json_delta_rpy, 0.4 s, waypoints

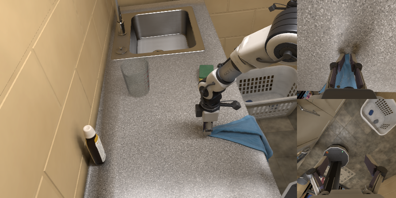R 563 -252 98, 0 0 -100, 0 -100 0, 96. L 562 364 16, 3 2 -100, 71 -71 0, 22. Camera 215 907 803, 56 -46 -69, -71 -69 -11

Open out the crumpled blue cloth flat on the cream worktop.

{"right": {"position": {"x": 0.1, "y": -0.5, "z": -0.2}}, "left": {"position": {"x": 67.4, "y": 66.9, "z": -1.0}, "rotation": {"roll": 4.4, "pitch": -4.4, "yaw": -2.7}, "grip": 0.21}}
